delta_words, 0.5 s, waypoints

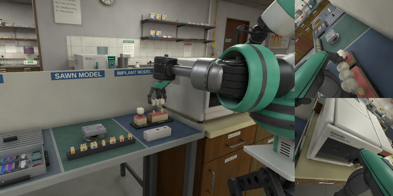R 457 78 933, 0 100 0, -14 0 99, 96, tips 15 -12 123, 21 106 124, 4 106 125, -13 107 122, -28 104 102. L 64 282 1056, 1 100 0, 89 -1 46, 81, tips 15 1 125, 24 -95 126, 6 -95 125, -10 -42 56, -22 -42 50. Base. Camera 411, 0 24 97, 100 -2 0

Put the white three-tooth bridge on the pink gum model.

R right 0t500500500 L right 6 down 28 away 5 ccw 4 close 15t500477500i499510501m500513499r499501501l501501500 B500500500
